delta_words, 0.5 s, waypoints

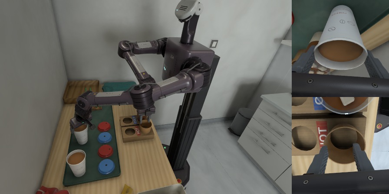R 56 711 790, -1 100 -1, 95 1 30, 45. L -340 709 691, -32 91 28, -65 0 -76, 85. Base. Camera 838, 5 55 83, 100 -9 0

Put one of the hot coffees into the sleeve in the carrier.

R left 120 up 9 away 36 tipnear 5 cw 19 tipleft 1 L right 71 up 46 away 20 cw 13 close 4 B500501500
